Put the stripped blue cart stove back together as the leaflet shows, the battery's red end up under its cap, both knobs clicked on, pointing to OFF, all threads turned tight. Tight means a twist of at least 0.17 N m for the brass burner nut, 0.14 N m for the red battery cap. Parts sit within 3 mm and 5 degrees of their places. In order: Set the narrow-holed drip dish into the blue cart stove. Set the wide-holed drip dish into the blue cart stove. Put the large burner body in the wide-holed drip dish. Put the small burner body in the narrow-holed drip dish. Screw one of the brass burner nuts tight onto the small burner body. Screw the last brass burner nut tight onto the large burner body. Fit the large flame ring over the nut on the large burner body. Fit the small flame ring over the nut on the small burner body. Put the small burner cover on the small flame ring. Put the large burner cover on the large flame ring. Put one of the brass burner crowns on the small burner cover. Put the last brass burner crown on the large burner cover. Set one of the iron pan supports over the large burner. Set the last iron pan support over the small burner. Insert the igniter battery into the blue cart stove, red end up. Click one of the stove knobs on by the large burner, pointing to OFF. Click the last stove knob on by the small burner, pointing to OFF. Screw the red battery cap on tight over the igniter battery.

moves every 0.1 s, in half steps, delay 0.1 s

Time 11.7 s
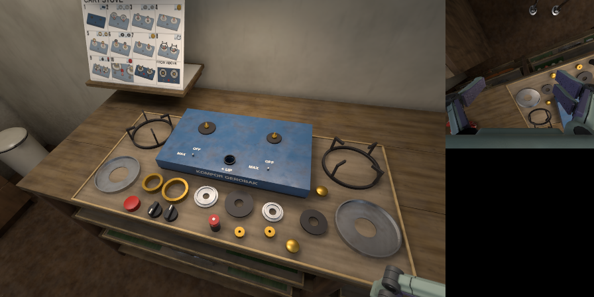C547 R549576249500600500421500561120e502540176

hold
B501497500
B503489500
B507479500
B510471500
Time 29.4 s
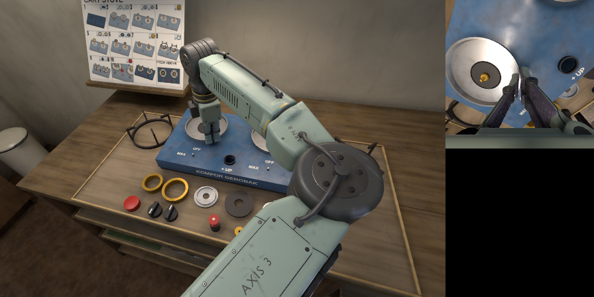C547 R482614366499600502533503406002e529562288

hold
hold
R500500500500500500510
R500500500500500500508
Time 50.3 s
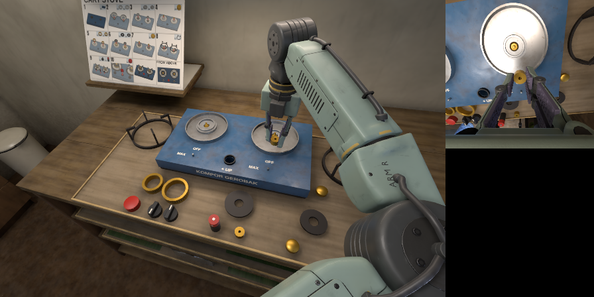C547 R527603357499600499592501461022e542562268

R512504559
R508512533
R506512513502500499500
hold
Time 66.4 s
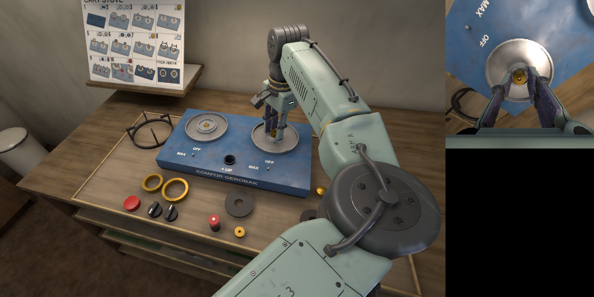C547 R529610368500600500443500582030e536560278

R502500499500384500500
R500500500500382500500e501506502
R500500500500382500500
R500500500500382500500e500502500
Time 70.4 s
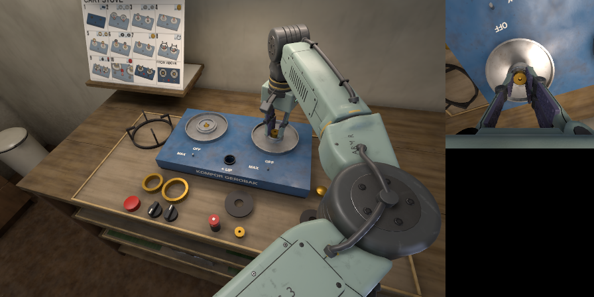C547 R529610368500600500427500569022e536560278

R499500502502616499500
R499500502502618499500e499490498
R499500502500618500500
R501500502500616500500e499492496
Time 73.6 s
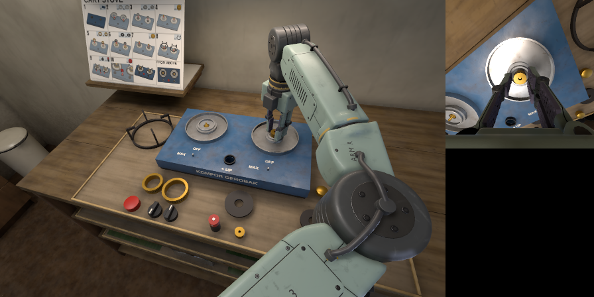C547 R529610368500600500572500431030e537564279

R500502500500484500500e500496500
R500502500500544500500
R500500500500588500500
R500500500500608500500e500496500
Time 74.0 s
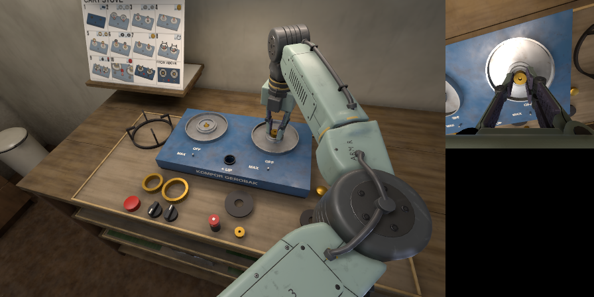C547 R529610368500600500583500444023e536564279

R500500500500616500500
R500500500500618500500
R500500500500618500500e499496502
R500500500500618500500
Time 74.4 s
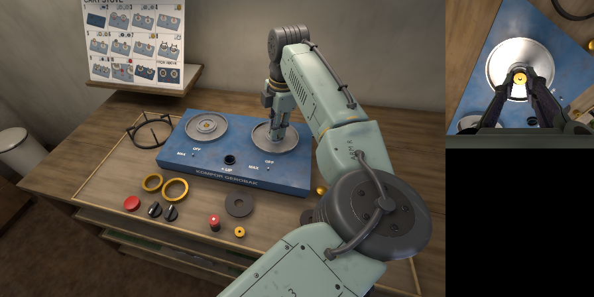C547 R529610368500600500519500402022e536564279

R500500500500618500500e499492498
R500500500500618500500
R498500499500616500500e500494500
R498500499500618500500
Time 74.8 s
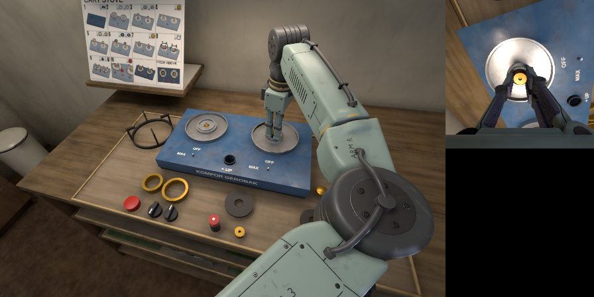C547 R529610368500600500440500420022e536563279

R498500499500618500500e501492496
R498500501500618500500
R498500501500618500500
R498500501500618500500e499494498
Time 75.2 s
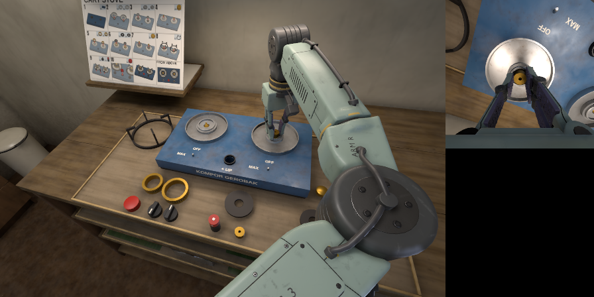C547 R529610368500600500400500491022e536562279

R498500501500618500500
R498500501500616500500e499492498
R498500501500616500500
R499500502500618500500e498492501
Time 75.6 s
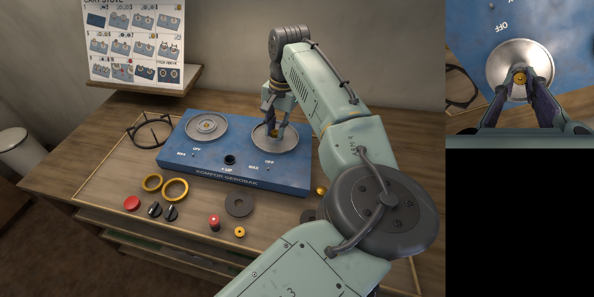C547 R529610368500600500427500568022e536561278

R499500502500616500500
R499500502500616500500e498488499
R499500502500620500500
R499500502500614500500
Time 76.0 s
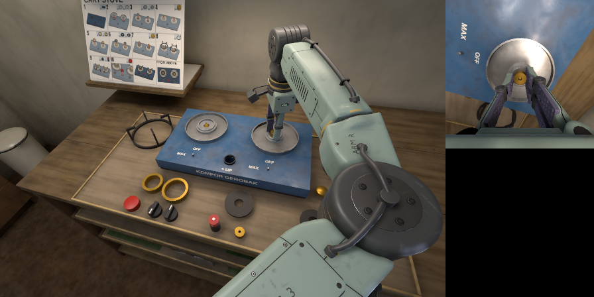C547 R529610368500600500502500600022e536559278

R499500502500602500500e498492501
R499500502500582500500
R501500502500550500500
hold
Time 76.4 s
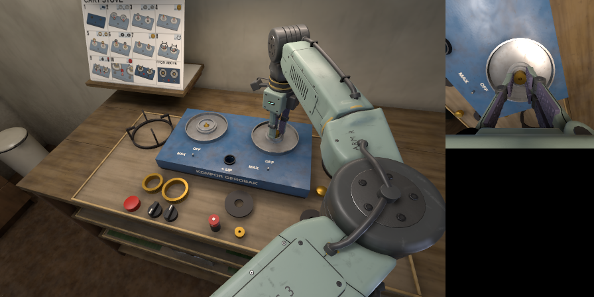C547 R529610368500600500567500574022e536558278

hold
hold
R501500502500470500510
R501500502500438500508
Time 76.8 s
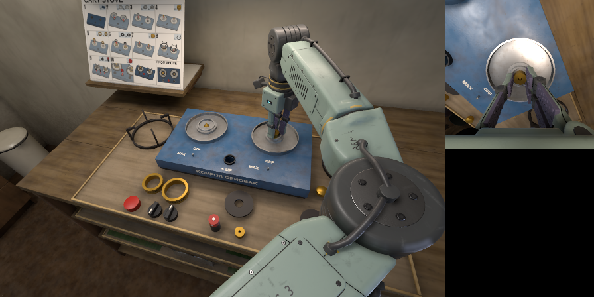C547 R529610368500600500574500568022e536558278

R501500502500410500500e500504500
R500500500500396500500
R500500500500390500500e501506498
R500500500500388500500
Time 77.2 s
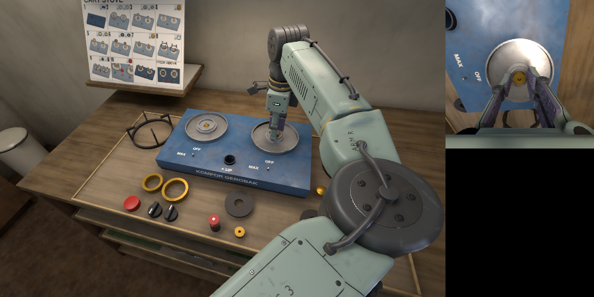C547 R529610368500600500526500597030e536559278

R500500500500390500500e500502500
R500500500500390500500
R500500500500388500500
R500500500500388500500e501506502
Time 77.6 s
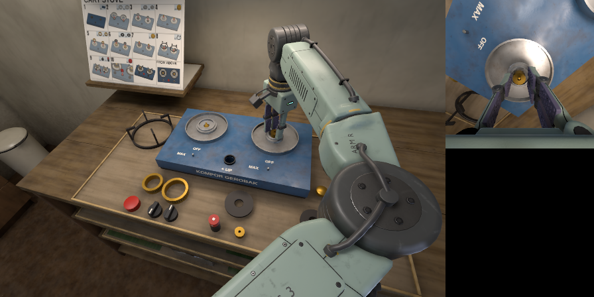C547 R529610368500600500449500586030e536560278

R500500500500388500500
R500500500500390500500e500500500
R500502500500390500500
R500500500500388500500
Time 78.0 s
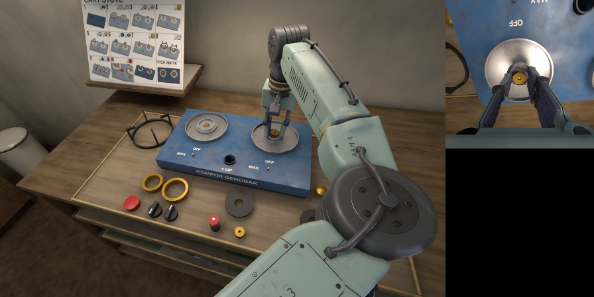C547 R529610368500600500403500524030e536561279

R500500500500386500500e500504500
R500500500500390500500
R500500500499392498500
R500500500500392500500e500502500
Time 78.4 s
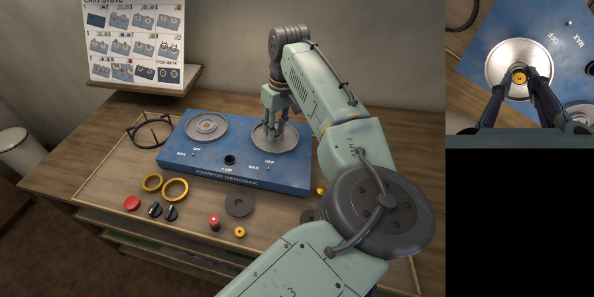C547 R529610368500600500415500448030e536562279

R500500500500404500500
R500500500500426500483
R500500500500482500500
R500500500500540500500e501498496
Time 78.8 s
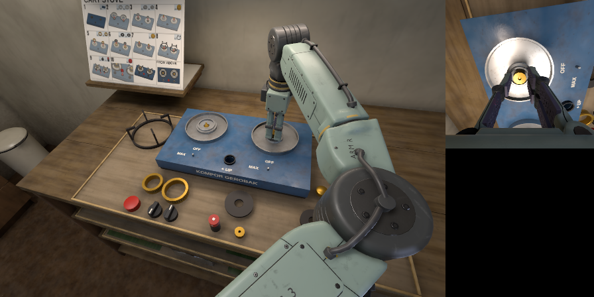C547 R529610368500600500466500406030e536563279

R500500500502582499500
R500500500500600500500e499492498
R500500500500606500500
R500500500500606500500
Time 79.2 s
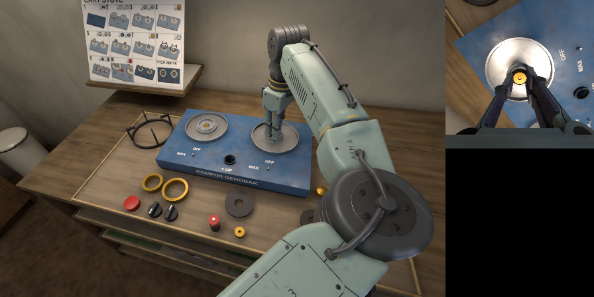C547 R529610368500600500428500431023e536563279

R500500500500592500500e501496496
R500500500500578500500
R498500499500572500500
R498500499500568500500e500498500
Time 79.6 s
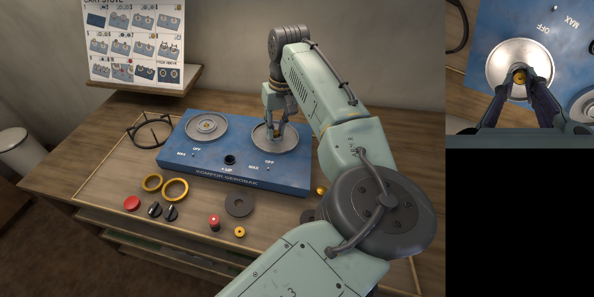C547 R529610368500600500401500490023e536562279

R498500501501550502500
R498500501501534502500
R499500502501524502500
R499500502500524500500
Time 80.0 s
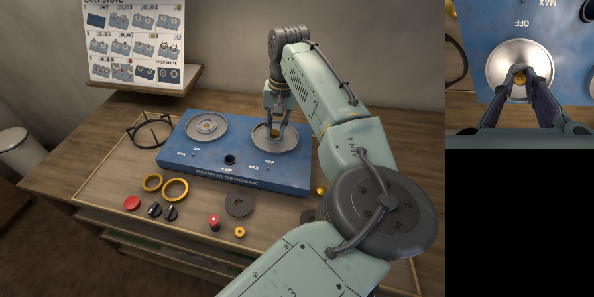C547 R529610368500600500404500526022e536562278

R499500502500524500500
R499500502502526499500e500494500
R499500502502540499500
R501500502502554499500
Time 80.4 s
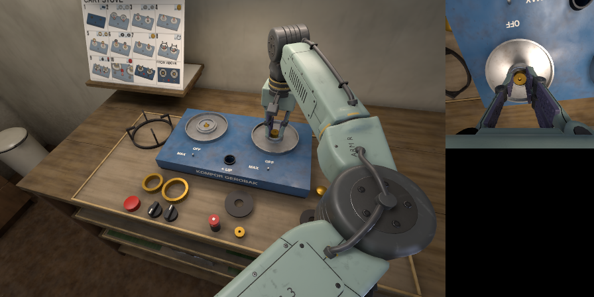C547 R529610368500600499409500542022e536561279

R500500500500496500500
hold
hold
hold
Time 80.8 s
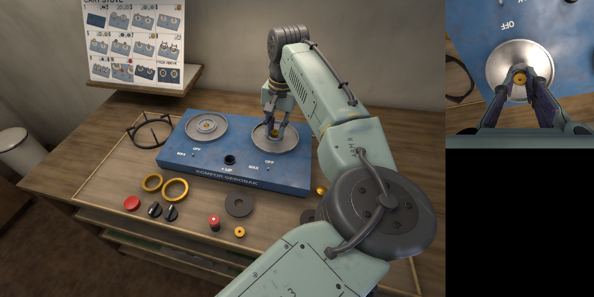C547 R529610367500600500413501548022e536562279

hold
R500500500500510500500e499492498
R500500500501522502500
R500500500501518502500
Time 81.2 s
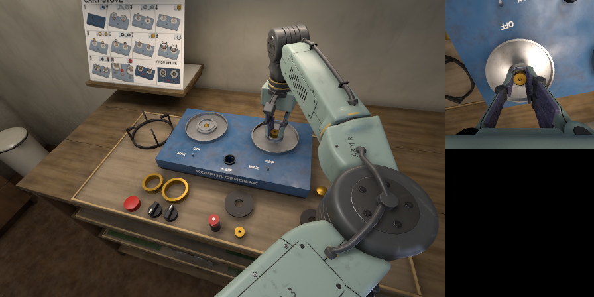C547 R529610367500600500415500552022e536561278

R501500502500508500500
hold
hold
R500500500502526499500
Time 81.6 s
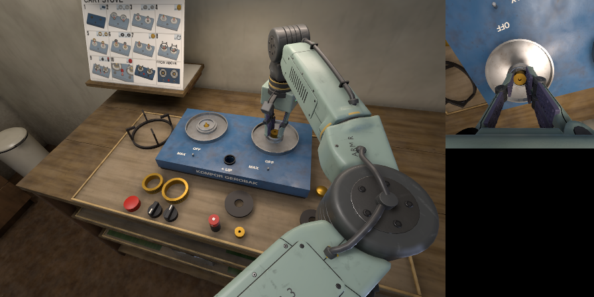C547 R529610367500600500417500556022e536561278

R500500500502548499500
R500500500500558500500
R500500500500558500500e499492502
R498500501500558500500
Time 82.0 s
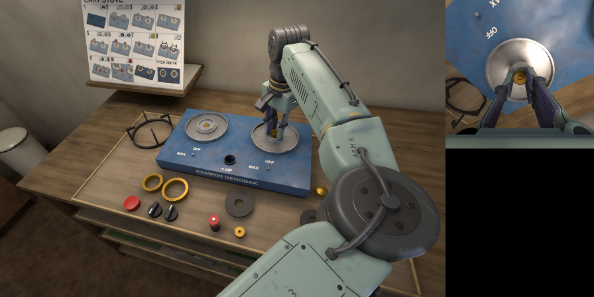C547 R529610368500600500439500579023e537561278

R498500501501558502500
R498500501501558502500
R500500500500554500500
R500500500500534500500e499494498
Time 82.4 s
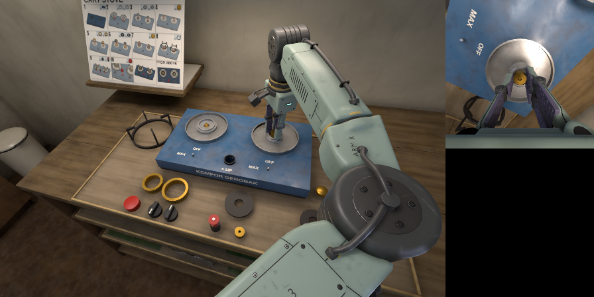C547 R529610368500600500475500597022e537561278

hold
hold
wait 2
R502500499500502500512
hold
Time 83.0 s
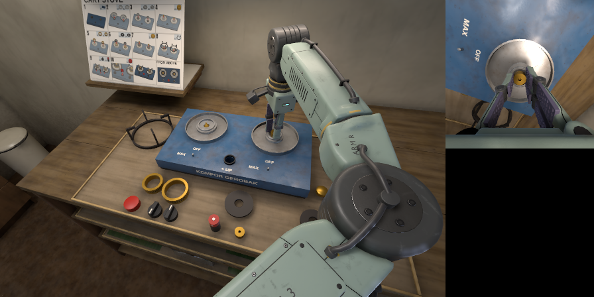C547 R529610368500600500484500599022e536560278

hold
hold
R498498501500500500505
R498486501
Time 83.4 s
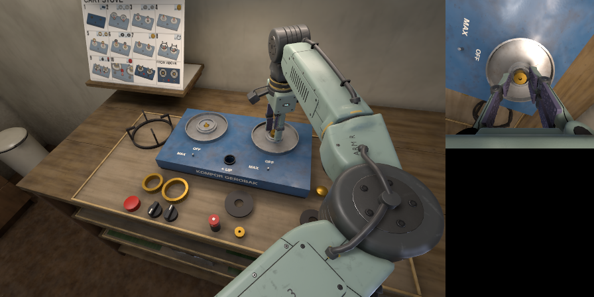C547 R529610367500600500485500599035e536560278

R497474497500498500500
R489470478500484500500
R480474454500468500500
R471488434500462500500e532492440
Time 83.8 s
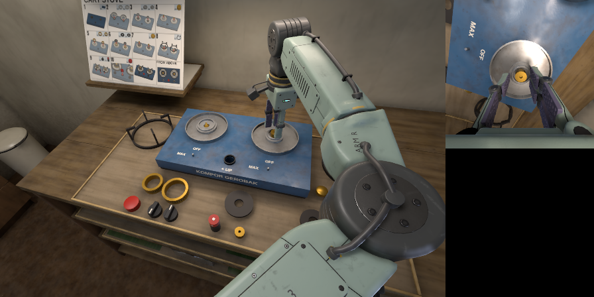C547 R528606366500600500481500598038e537558277

R465502421500460500500e535498431
R462514417498460501500e532506434
R462518417498460501500e529516437
R462520416498460501500e526516435
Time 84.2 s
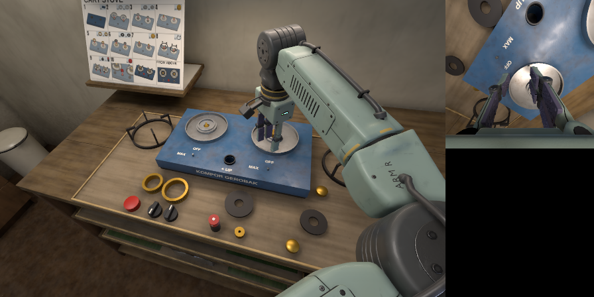C547 R521606351501600501455499589038e544558264

R462520416498460501500e522514437
R462520416498460501500e519516440
R462520416498460501500e517520440
R461520414499458502500e513520441
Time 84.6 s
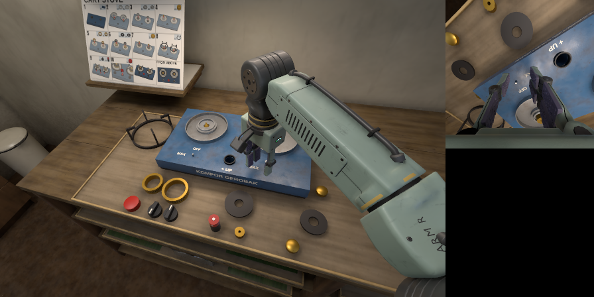C547 R514610334501600501432500573038e549561251

R462520416497460503500e512516442
R462522416498460501500
R462524417498460501500
R464532423498460501500
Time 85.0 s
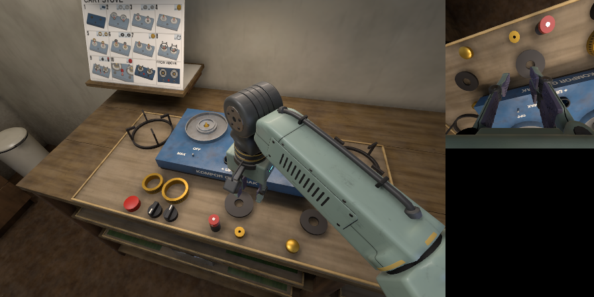C547 R506614316501600501414500550038e551565238

R469538432498460501500
R480540454498466501500
R489532476498476501500
R496518493498486501500
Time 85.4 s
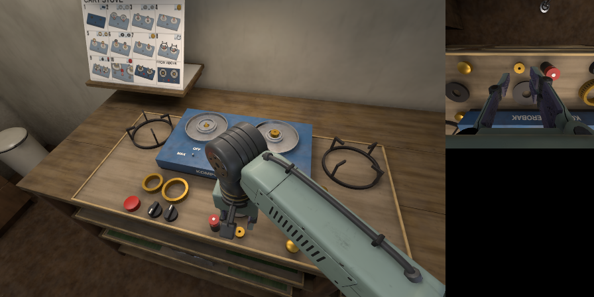C547 R500621302501600501403500525038e552571229

hold
hold
R500500500
R500502500500500500496
R502512499
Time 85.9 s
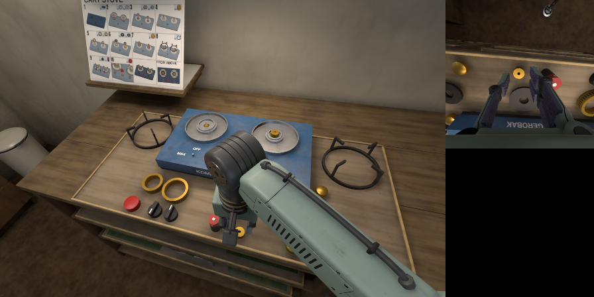C547 R499623301500600500402500519038e552573229

R502520499
R502526499e501506496
R500524500
R500514500
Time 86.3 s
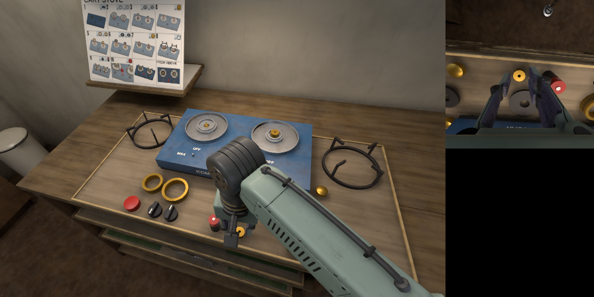C547 R500627301500600500402500519034e552574228

hold
hold
R500500500500500500479
hold
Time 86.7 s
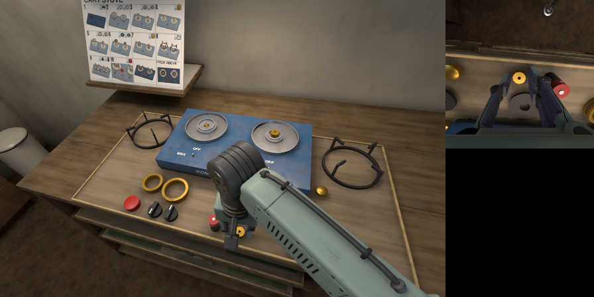C547 R500629301500600500402500519034e552575228

hold
hold
hold
hold
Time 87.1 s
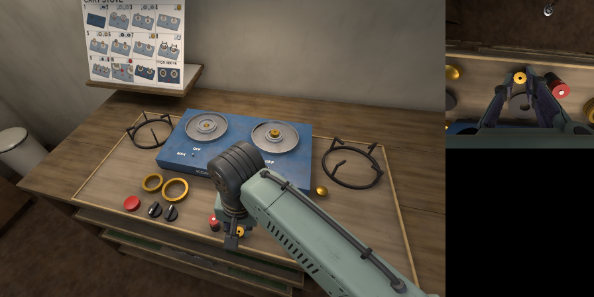C547 R500629301500600500402500519023e552575228

hold
hold
R500494500500496500500
R500482500500486500500
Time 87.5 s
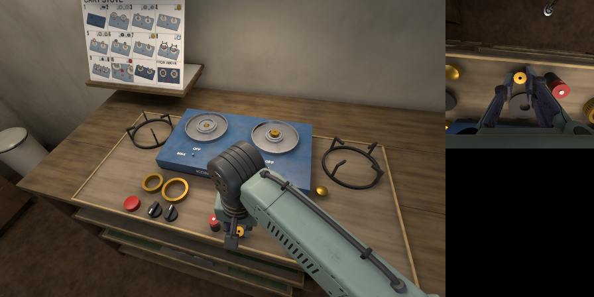C547 R500629301500600500402500519022e552575228

R497464511500476500500
R492446530500468500500
R485442553498464501500
R481450573498462501500
